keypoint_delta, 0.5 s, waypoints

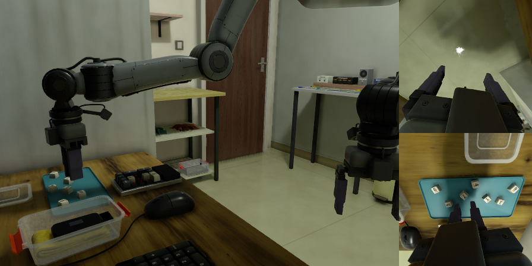R -302 257 658, 1 100 0, -66 0 75, 24. L 330 288 527, 0 100 0, -97 0 23, 94. Base. Camera 308, 0 24 97, 100 1 0

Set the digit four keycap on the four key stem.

R445501493499501502495500499 L500500500 B500500500
